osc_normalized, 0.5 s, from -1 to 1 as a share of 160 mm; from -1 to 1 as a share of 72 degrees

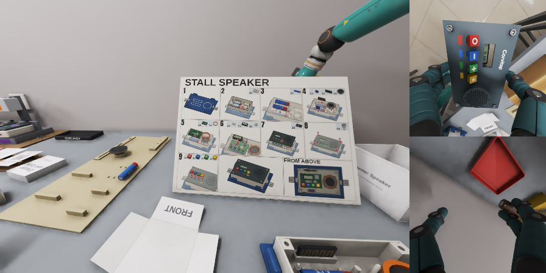R 338 -745 166, 42 -9 -90, 11 99 -5, 105, tips 0 -65 145, 12 68 148, -12 47 148. L 335 268 136, 0 1 -100, 99 -17 0, 97, tips 0 59 145, 12 -55 147, -12 -56 147. Base. Head -46 22. Camera 173 -67 254, 64 -67 -37, -72 -69 0

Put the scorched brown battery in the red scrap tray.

[0.004, -0.002, -0.044, 0.000, 0.000, 0.000, -0.67, 0.000, 0.000, 0.000, 0.000, 0.000, 0.000, 0.000, 0.000, 0.000, 0.000, 0.000, 0.000, 0.000, 0.000, 0.000, -0.30, 0.000, 0.000, 0.000, 0.000, 0.000, 0.000, 0.000, 0.000, 0.000, 0.000, 0.000, 0.000, 0.000, 0.000]
